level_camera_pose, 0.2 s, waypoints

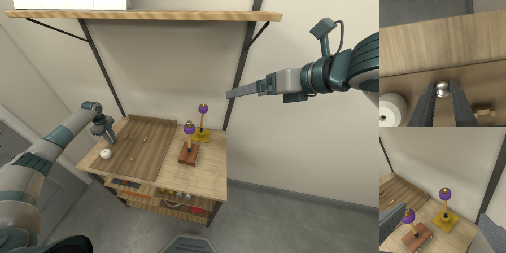R 189 210 382, -38 59 71, 92 14 37, 128. L -506 642 539, -1 100 0, 20 0 98, 25. Base. Camera 1512, 0 69 73, 100 0 0
R547553346462559571592514537128 L373661385499600500520500598025 B500500500

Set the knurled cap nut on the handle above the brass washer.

R548553345462559571592514537128 L378652385501600500520500598016 B500499500
